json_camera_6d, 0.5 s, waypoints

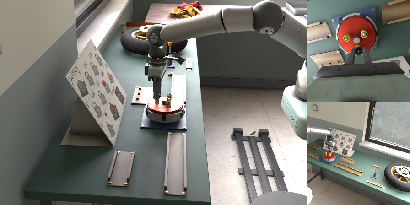R 13 -32 1410, -1 90 44, -20 43 -88, 23. Base. Camera 700, 2 -90 -44
{"arm": {"position": [0.013, -0.032, 1.410], "rotation": [0.980, 0.095, -0.177, -0.201, 0.432, -0.879], "gripper": 0.023}, "base": [0.000, 0.000, 0.000]}

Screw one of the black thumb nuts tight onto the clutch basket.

{"arm": {"position": [0.012, -0.032, 1.409], "rotation": [0.995, 0.051, -0.087, -0.100, 0.439, -0.893], "gripper": 0.038}, "base": [0.000, 0.000, 0.000]}
